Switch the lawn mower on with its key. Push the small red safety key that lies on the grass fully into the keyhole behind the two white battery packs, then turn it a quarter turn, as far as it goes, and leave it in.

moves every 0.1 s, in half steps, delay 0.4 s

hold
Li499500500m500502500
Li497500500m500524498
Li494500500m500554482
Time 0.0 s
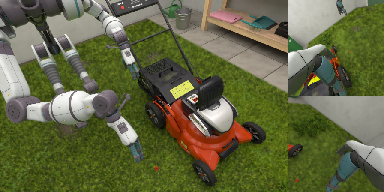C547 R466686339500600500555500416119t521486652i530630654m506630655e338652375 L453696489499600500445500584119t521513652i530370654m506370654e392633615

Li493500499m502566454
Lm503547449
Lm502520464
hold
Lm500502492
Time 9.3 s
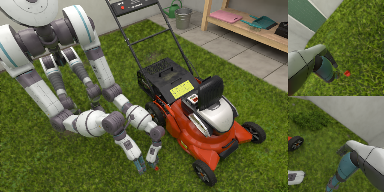C547 R465723339500600500555500416119t521486652i530630654m506630655e351711399 L490810367522597487551500586006t521461653i524423654m508445593e417722466

L504542502500504500500e542492508
L504544502498504501500e534490496
L501544502
L500540500
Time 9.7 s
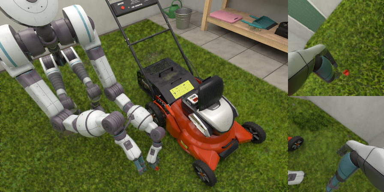C547 R465723339500600500555500416119t521486652i530630654m506630655e351711399 L491813367522597487552500586006t521461653i524423654m508445593e420722468

L500534500
L500524500
L500516500
hold
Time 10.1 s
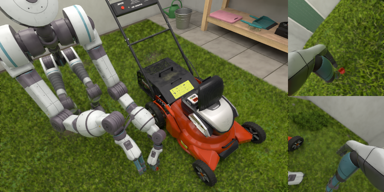C547 R465723339499600500555500416119t521486652i530630654m506630655e351711399 L491823368522597486554500584006t521461653i524423654m508445593e428720467

L500502500
hold
hold
L498502501
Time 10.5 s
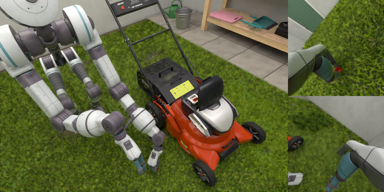C547 R465723339500600500555500416119t521486652i530630654m506630655e351711399 L491828368522597486554500584006t521461653i524423654m508445593e430718464

hold
L497502499
hold
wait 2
Lt500497500i500502500
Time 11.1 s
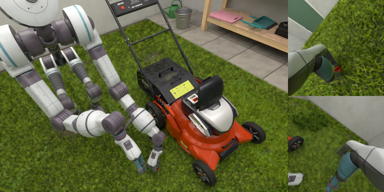C547 R465723339499600500555500416119t521486652i530630654m506630655e351711399 L491828368522597486554500584006t521461653i524423654m508445593e430718464

Lt500495500i500503500
hold
Lt500496500i500503500
Lt500496500i500503500
Li500503500
Lt500496500i500504500
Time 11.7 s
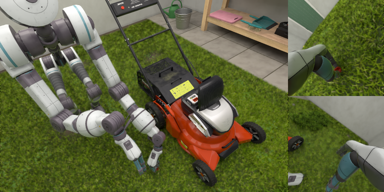C547 R465723339500600500555500416119t521486652i530630654m506630655e351711399 L491828368522597486554500584002t521457653i524425655m508445593e430718464

Lt500496500
Lt500496500i501504500
Lt500498499i500502499m500500499
Lt501494497i501507497m500500497
